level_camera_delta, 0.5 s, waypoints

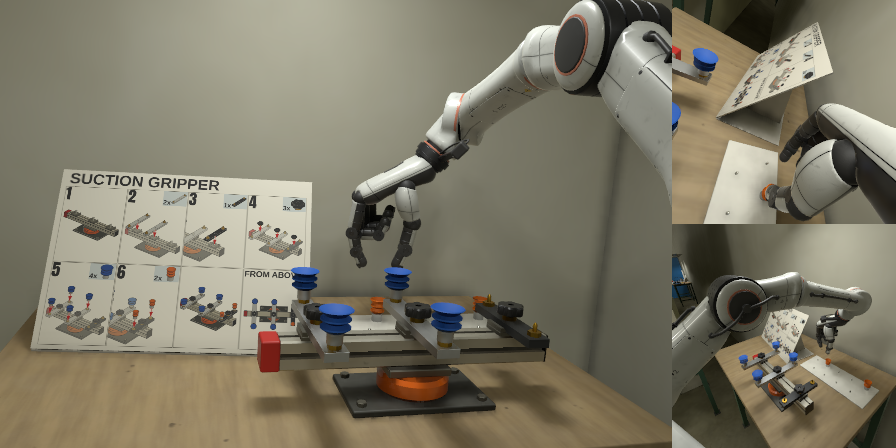R 93 229 1052, 0 100 -2, -99 1 11, 24, tips 21 34 177, 22 98 178, 9 61 105, -14 57 93, -30 55 84. Base. Camera 363, 1 16 99, 100 -6 0

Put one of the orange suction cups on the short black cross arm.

R504552539502502500499t500500500i500500500m500500500r500500499l500500500 B500500500
